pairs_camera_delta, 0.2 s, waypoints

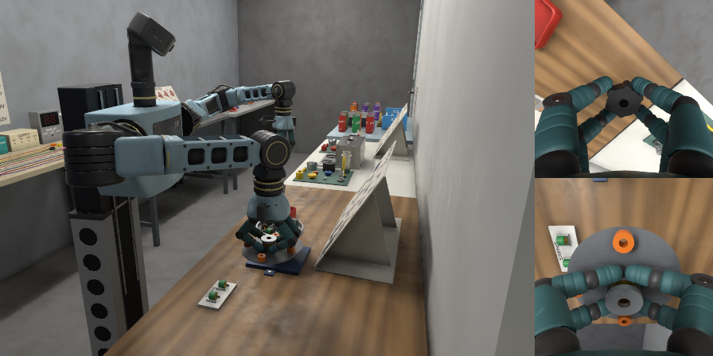R 4 155 819, 1 95 30, 95 9 -30, 2, tips 19 -9 107, 19 9 107, -19 13 108, -19 -12 108. L 57 -101 1454, 0 96 29, -34 -27 90, 19, tips 19 15 129, 19 -20 131, -19 -15 129, -19 20 131. Base. Camera 517, 0 -96 -30

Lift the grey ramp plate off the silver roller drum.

R: position x=-6 y=+51 z=-29 rotation rx=-0.2 ry=+0.4 rz=+0.0 grip=-2 thumb thumb_x=+0 thumb_y=+2 thumb_z=-1 index index_x=+0 index_y=-5 index_z=-4 middle middle_x=+0 middle_y=-6 middle_z=-4 ring ring_x=+0 ring_y=+7 ring_z=-5 | L: position x=+0 y=+0 z=+1 rotation rx=+0.1 ry=+0.2 rz=+0.0 grip=-16 thumb thumb_x=+0 thumb_y=+0 thumb_z=+0 index index_x=+1 index_y=+8 index_z=-3 middle middle_x=+1 middle_y=+2 middle_z=-1 ring ring_x=+1 ring_y=-9 ring_z=-3 | base forward=+0 left=+0 turn_left=+0.0
